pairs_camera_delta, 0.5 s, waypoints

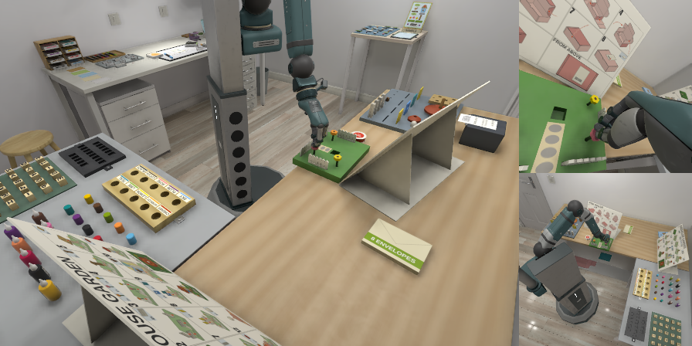R 182 -100 889, 2 79 62, 31 58 -75, 0, tips 16 43 123, 24 51 126, 6 49 124. Base. Camera 1357, -2 -79 -62

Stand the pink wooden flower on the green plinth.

position x=+0 y=+19 z=+15 grip=+1 thumb thumb_x=+3 thumb_y=+26 thumb_z=-13 index index_x=-4 index_y=-15 index_z=-7 middle middle_x=-2 middle_y=-12 middle_z=-7 | base forward=+0 left=+0 turn_left=+0.0
